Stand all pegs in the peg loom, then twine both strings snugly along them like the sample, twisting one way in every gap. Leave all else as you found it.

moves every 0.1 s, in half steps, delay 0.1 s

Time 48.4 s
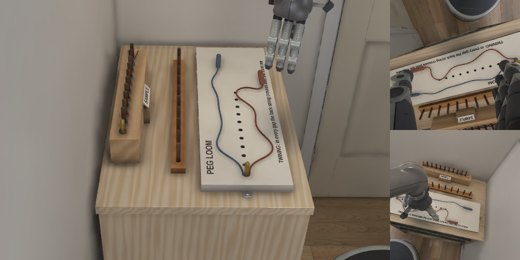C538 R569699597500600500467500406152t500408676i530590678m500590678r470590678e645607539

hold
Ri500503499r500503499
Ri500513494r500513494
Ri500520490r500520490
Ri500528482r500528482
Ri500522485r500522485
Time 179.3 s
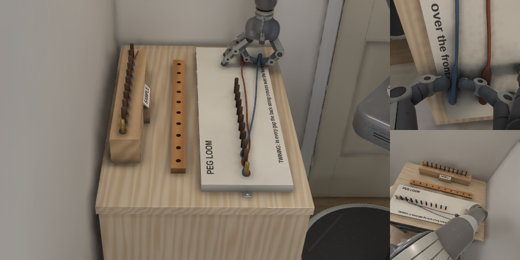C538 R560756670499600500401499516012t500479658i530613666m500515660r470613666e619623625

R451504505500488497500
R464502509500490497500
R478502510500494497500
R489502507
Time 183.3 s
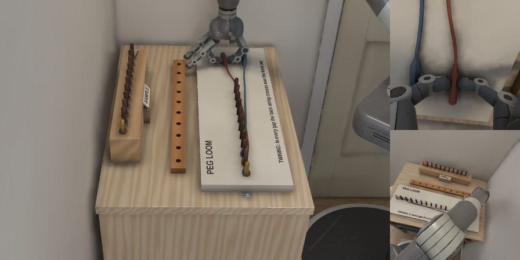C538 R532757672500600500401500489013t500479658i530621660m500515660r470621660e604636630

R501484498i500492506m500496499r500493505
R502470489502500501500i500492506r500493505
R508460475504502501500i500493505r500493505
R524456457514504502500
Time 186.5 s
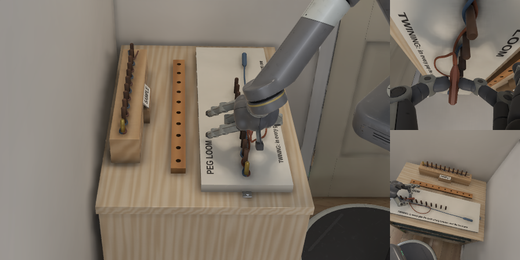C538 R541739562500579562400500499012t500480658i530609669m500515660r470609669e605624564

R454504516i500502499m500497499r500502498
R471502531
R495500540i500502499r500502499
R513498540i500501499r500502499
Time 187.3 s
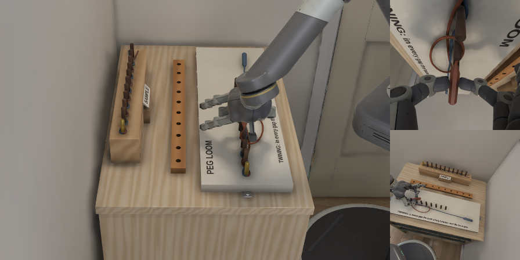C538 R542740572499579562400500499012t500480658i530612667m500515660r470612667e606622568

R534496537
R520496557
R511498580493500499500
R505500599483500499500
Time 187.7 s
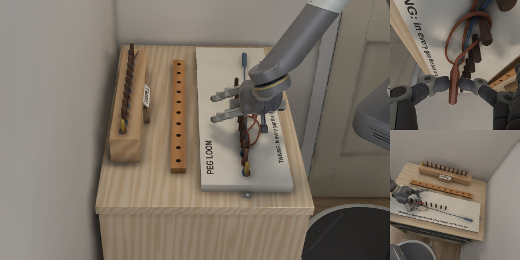C538 R548739582499579561400500498012t500480658i530612667m500515660r470612667e612617572

R503500613477500499500
R502502618473500501500
R501504616473502501500
R499504618473502501500
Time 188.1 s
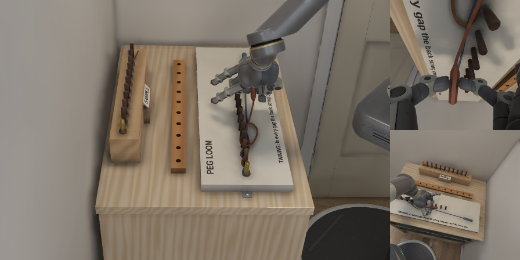C538 R549740606499589546400500498012t500480658i530612667m500515660r470612667e620612583

R499506618473500501500
R502506618473500501500
R503506616473500501500
R509508610474504499500
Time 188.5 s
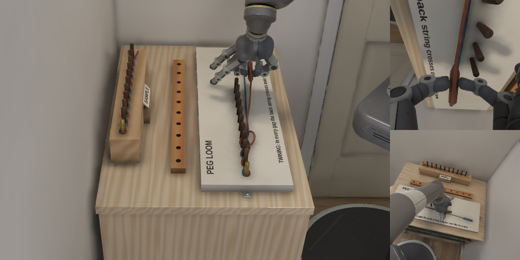C538 R549742632500596527400500499012t500480658i530612667m500515660r470612667e624612595

R522514595479510500500
R537520579480518502500
R545522570483522504500
R546526566485522503500
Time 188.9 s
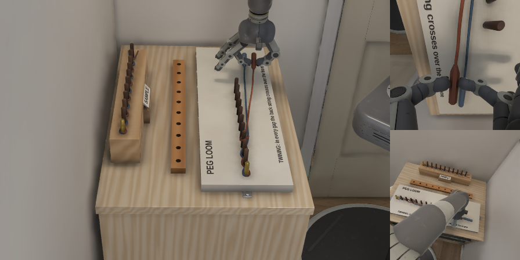C538 R555745651501599510400500509012t500480658i530612667m500515660r470612667e623614608

R542528559487520502500
R534532553487516502500
R523534541493510502500
R511534530
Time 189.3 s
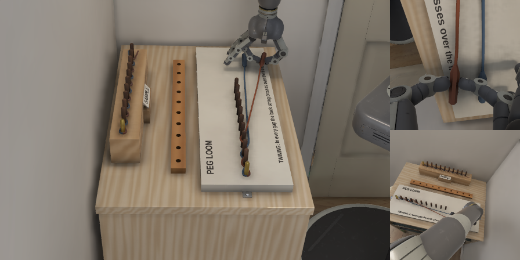C538 R564753665500600500403500523012t500480658i530612667m500515660r470612667e624619620

R493526520500496500500
R477516517500492500500t500501500i500501499m500496498r500501499
R464508514500490500500
R454506511501486498500
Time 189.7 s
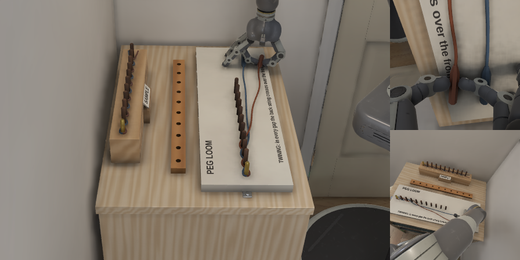C538 R560756669499600500402499518012t500479658i530613666m500515660r470613666e620622625

R448504508500484497500
R451502508500486497500
R462504510500490497500
R478504510500494497500
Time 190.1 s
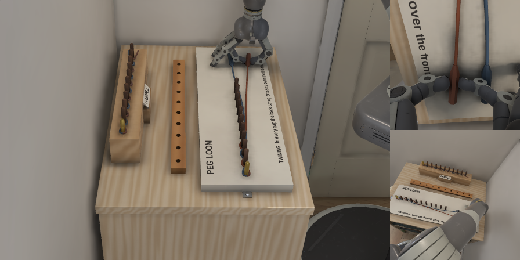C538 R550756671499600500400499509012t500479658i530613665m500515660r470613665e616626627

R491502508500496497500
hold
hold
hold
R501502498m500498499
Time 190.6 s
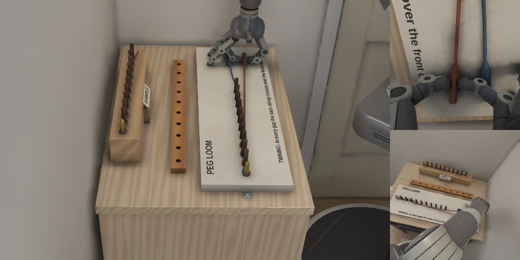C538 R549756672499600500400499507012t500479658i530614665m500515660r470613665e615627628

R501502496t500500499m500499500r500500501
Rt500498500m500502500r500499500
R500500497t500497500m500503500r500499500
Rt500496500m500504500r500501499
R500500497t500493500i500503498m500509500r500503498
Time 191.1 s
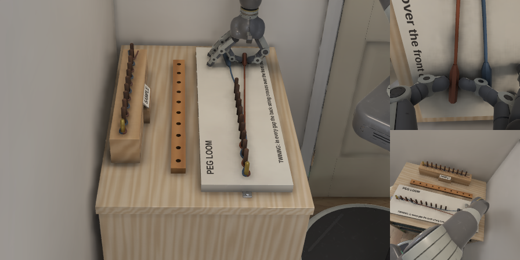C538 R549756672499600500400499507015t500478658i530614665m500516660r470614665e615627628

R498498499t500496500i500508494r500504497
R496492499i500510492r500508494
R487476500501498498500i500508493
R477460499500494500500i500504496r500506495
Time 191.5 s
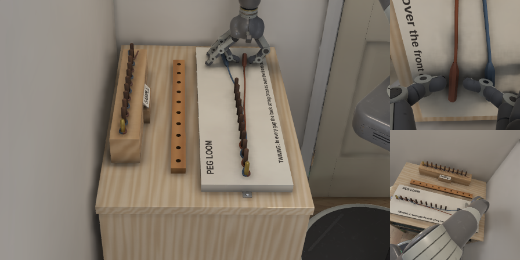C538 R548755671500600500400500507029t500473658i530621659m500525660r470620661e614627627

R462464499500482500500i500502499
R448480500500472500500
R446492499500470500500r500501499
R457496498500474500500
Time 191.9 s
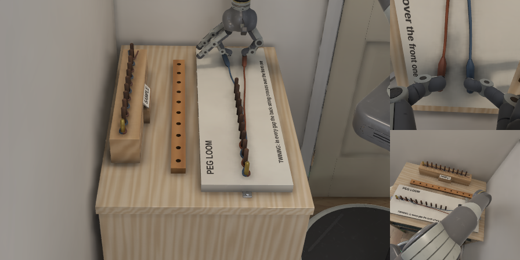C538 R539749671500600500400500491029t500473658i530625656m500525660r470624657e611630628

R477496499500486500500
R492498501
R499500502
R500500500
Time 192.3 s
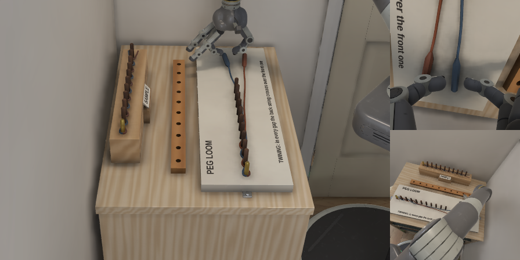C538 R534748671500600500402500482029t500473658i530625657m500525660r470624657e609631629

R500504500t500504500m500496500
R497522497500502500500t500505500m500495500
R494542498500506500500m500495500
R494544498t500504500m500495500
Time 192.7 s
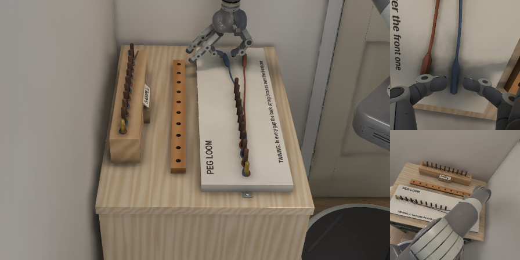C538 R533753671500600500401500484022t500476658i530624657m500521660r470624657e608633630

R498530499m500495500
R503514500t500503500m500495500
R502504501t500504499m500495500
Rm500495500
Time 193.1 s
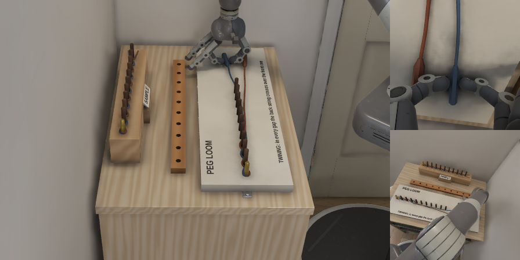C538 R533757671500600500401500485014t500479658i530624657m500517660r470624657e606635631

Rt500500499m500498499r500500501
R500502500t500500499i500497503m500497498r500496504
Ri500494505r500493506
R500494500t500503499i500493506m500496498r500493506
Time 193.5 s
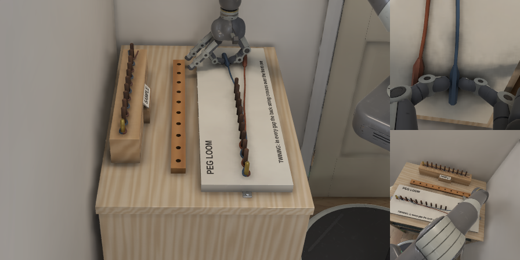C538 R533757671500600500401500485013t500479658i530623658m500515660r470623659e606635631

R501486498r500492506
R503470487i500494504r500493505
R509460474504502501500
R523454454517506501500i500497502r500494504
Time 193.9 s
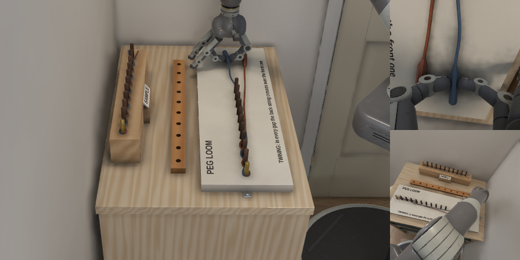C538 R534752668499600501401500486012t500480658i530614665m500515660r470613666e609631627

R541450440527512502500t500502499i500494504r500495503
R552448426534514503500
R558450420540514503500
R556460416541512501500
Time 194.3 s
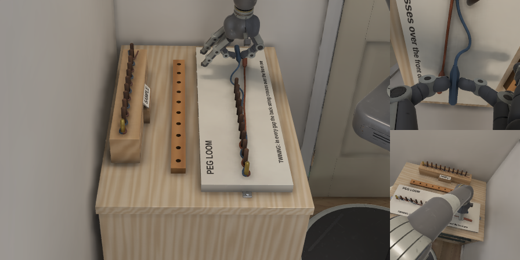C538 R543742656498598522400499494012t500480658i530609669m500515660r470608669e616619611

R554468412541508498500
R552474405542504497500
R550476393544502498500
R540482379535500499500
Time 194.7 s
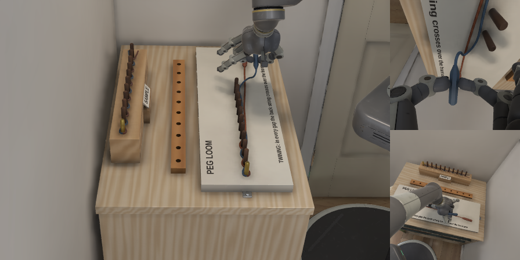C538 R555735636499586551400500499012t500480658i530608669m500515660r470608669e627610591

R521490371520500498500
R507498366507500498500
R503502361
R498504364
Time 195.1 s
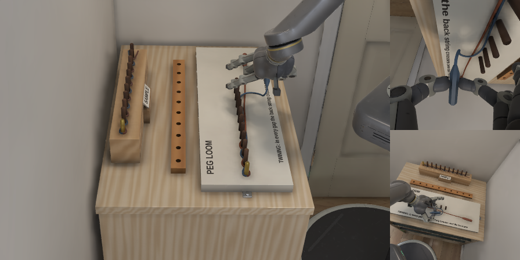C538 R559733608498579562400499499012t500480658i530608669m500515660r470608669e630609581

R489508375
R474514391
R459522407
R452526424
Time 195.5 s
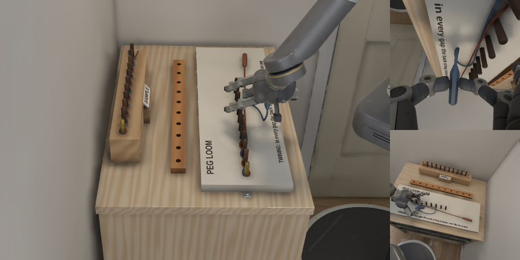C538 R554735580499579562400500499012t500480658i530608669m500515660r470608669e619614572

R457524445
R473516467
R488506487
hold
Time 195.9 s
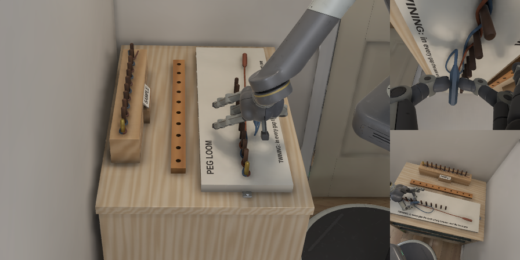C538 R548739572500579562400500499012t500480658i530608669m500515660r470608669e611618568

hold
hold
R482500500
R460502500
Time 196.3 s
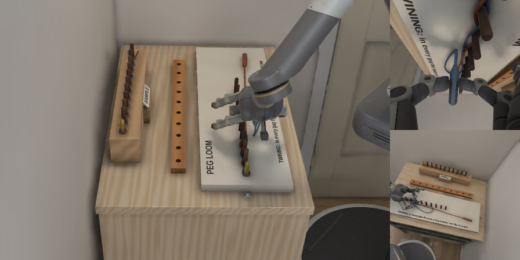C538 R547739572499579561400500499012t500480658i530608669m500515660r470608669e611619568

R448504500i500501499r500501499
R446504504m500497499r500502499
R457504516i500502498r500503499
R471502531i500502499r500503499
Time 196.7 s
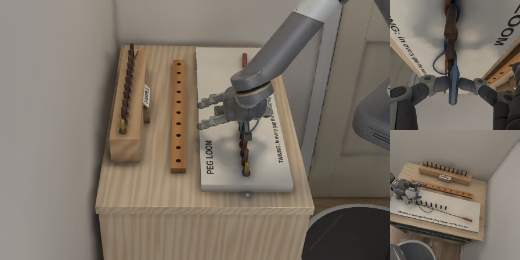C538 R535740573500579561400500499012t500480658i530609668m500515660r470610668e604624567

R493500539i500502499r500501499
R515500541i500502499r500501499
R535500527
R549498513
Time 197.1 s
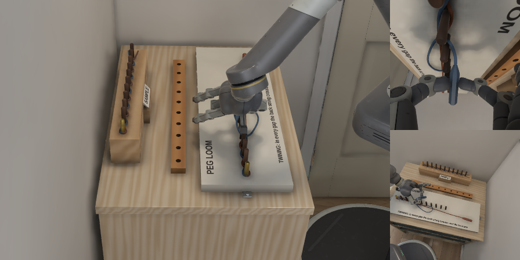C538 R536740581500579561400500499012t500480658i530611667m500515660r470611667e604622570

R552498510
R547498519
R534496540
R520494559
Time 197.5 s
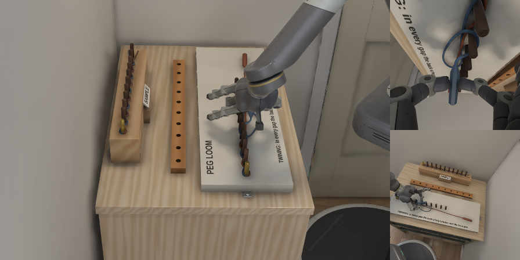C538 R547740586499579561400500498012t500480658i530612667m500515660r470612667e613617573

R511498583490500499500
R506500600480500499500
R503502613472500499500
R501504619469500500500
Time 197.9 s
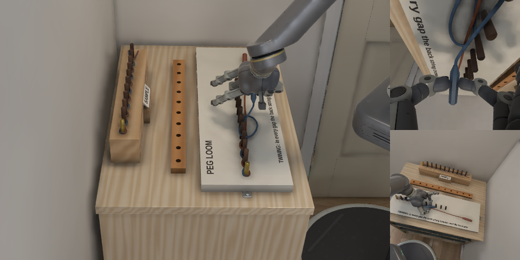C538 R549740603500585553400500498012t500480658i530612667m500515660r470612667e618613580

R501506619469500500500
R501506619467502501500
R502506618467502501500
R503508613469502500500
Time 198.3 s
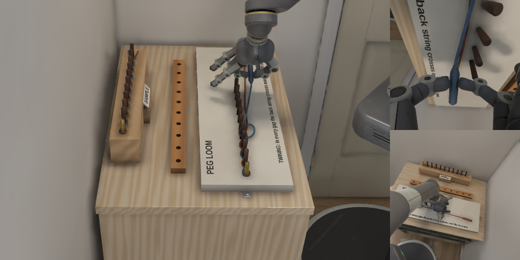C538 R549741629500595531400500499012t500480658i530612667m500515660r470612667e623612593

R518514599473508501500
R534520587476518503500
R544522575480524504500
R548526564483526501500
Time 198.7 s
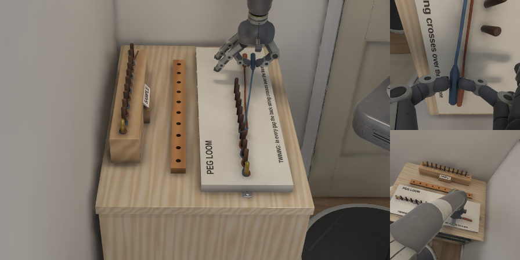C538 R554745650501599512400500509012t500480658i530612667m500515660r470612667e623614607

R546530557485524503500
R538532554487520502500
R526534543493512502500
R511534530
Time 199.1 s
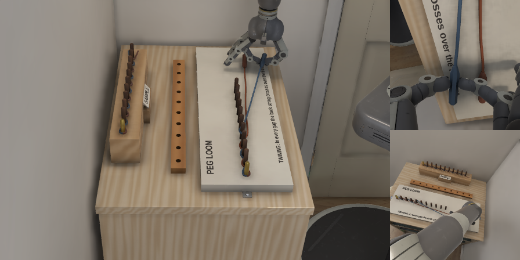C538 R564753663500600500403500525012t500480658i530612667m500515660r470612667e623618619

R495526522500498500500
R482518518500492500500
R466508515500488500500
R454506514501484498500
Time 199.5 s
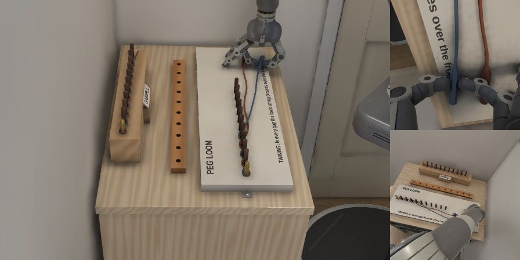C538 R560756667499600500402499521012t500480658i530613666m500515660r470613666e620622623

R447506510500482497500
R449504507500484497500
R462504510500488497500
R478504510500492497500
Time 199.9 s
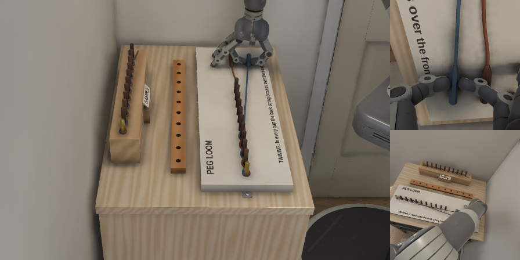C538 R551756670498600500401498510012t500480658i530613666m500515660r470613666e616625626

R491504508
hold
Rt500501500i500501500
hold
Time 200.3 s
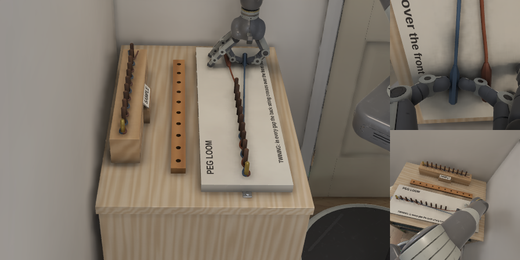C538 R549757671498600500400498508012t500480658i530613666m500515660r470613666e615627627

Ri500499500
R500502500t500501500i500502499m500499500
R500502497t500499500m500501500
Rt500498500i500498501m500502500
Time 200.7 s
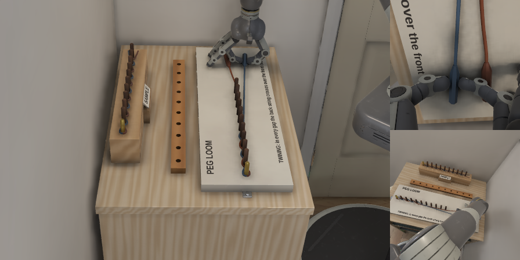C538 R549757671498600500400498508013t500479658i530616664m500516661r470614666e615627627

R500500497t500496500m500504500
Rt500495500m500505500r500499500
R497498497t500495500i500505496m500508500r500506496
R497496497i500507495r500507495
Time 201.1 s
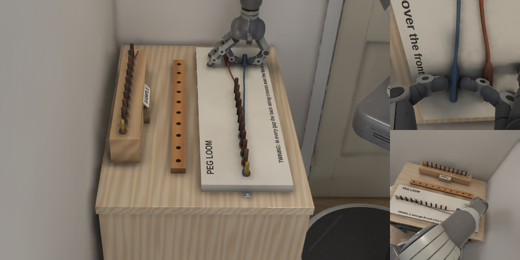C538 R549756670499600500400499508023t500475658i530614665m500521660r470615665e614627627

R497492497500498497500i500511492r500510492
R490476499i500507495
R479462500500496500500
R460466500500486500500r500505496
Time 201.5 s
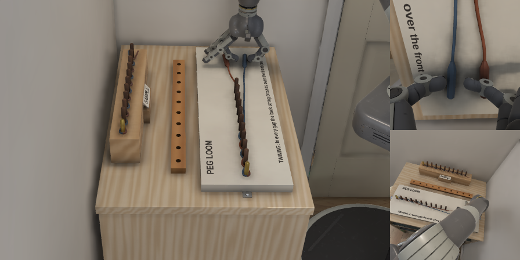C538 R547753670500600500400500507029t500473658i530624658m500525660r470621660e614626626

R448480500498478499500i500501499
R448490500500476497500r500503497
R456494499500480500500
R474496499502488501500
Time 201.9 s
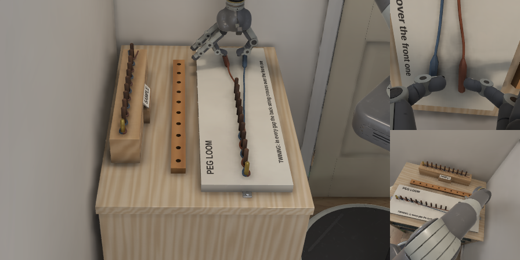C538 R536748670501600500400501491029t500473658i530625657m500525660r470625657e611629627

hold
hold
hold
R496524499500502500500t500505500m500495500
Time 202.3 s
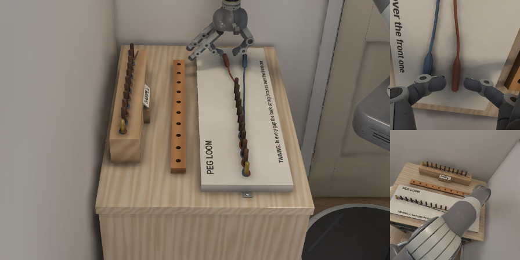C538 R534748670500600500401500488029t500473658i530625657m500525660r470625657e609630627

R493546496
R494546498m500495500
R498530499t500504500m500494500
R500514500m500495500
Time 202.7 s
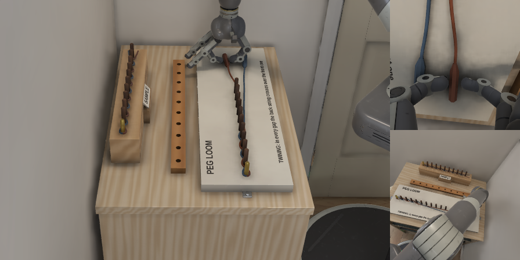C538 R533757670500600500401500489019t500477658i530625657m500520660r470625657e606634629

Rt500503500m500495500
Rt500503500m500495500
Rt500499499m500499499
Rt500501498i500497502m500497498r500497503
Ri500494505r500493506
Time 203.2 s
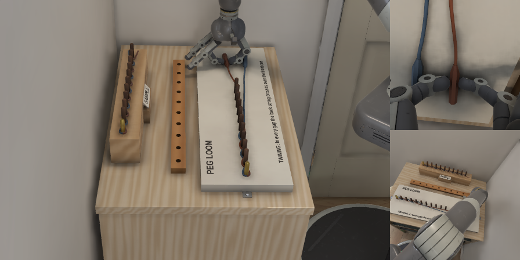C538 R533757670500600500401500489014t500479658i530624658m500516660r470625657e606634629

R500494500t500502499i500493506m500496499
R500484497i500492506r500493506
R502472489i500492506m500497499r500493505
R508464475502502501500i500493505
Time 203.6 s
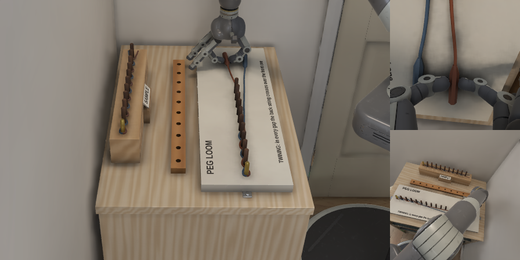C538 R533755669500600500401500489012t500479657i530616664m500515660r470618663e606634629

R521458460511504502500i500494504r500497502
R536454446523508501500i500495503r500496503
R546452437531510500500r500495503
R553452429536510501500r500496502
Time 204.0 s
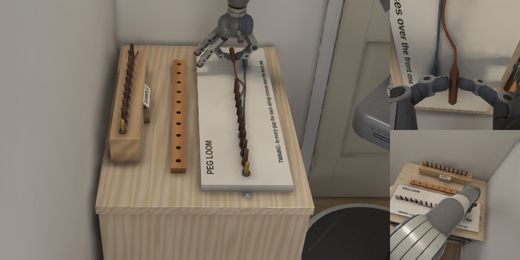C538 R539746660499599512400500493013t500479657i530609669m500515660r470612667e612624618

R555458423540508500500
R556462416543506500500m500497498r500499500
R554470409543502500500
R552476405544500498500
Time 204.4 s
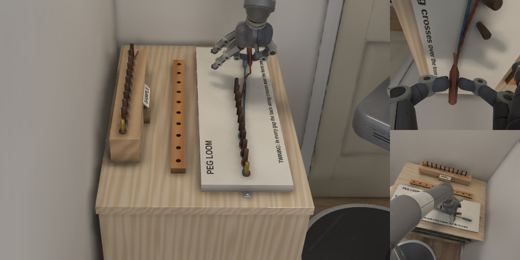C538 R551737643499591541400499499012t500479657i530608669m500515660r470608669e623612596

R543482397538500498500
R527488386525500498500
R516492377514502499500
R506498373
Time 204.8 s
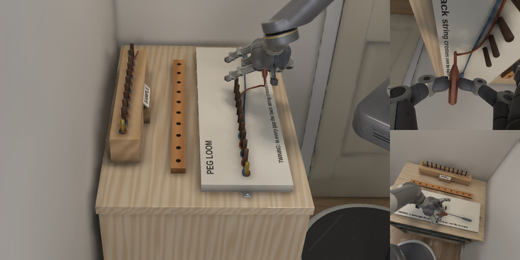C538 R559733617498579561400499499012t500479657i530608669m500515660r470607669e630609582

R496504378
R484510389500500497500
R468518405
R455524420
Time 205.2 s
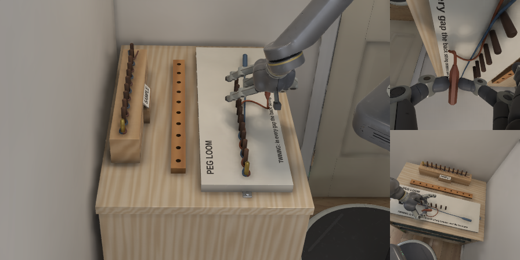C538 R556735592499578562400500499012t500479657i530608669m500515660r470607669e623612575

R454524437
R462520455
R477512472
hold
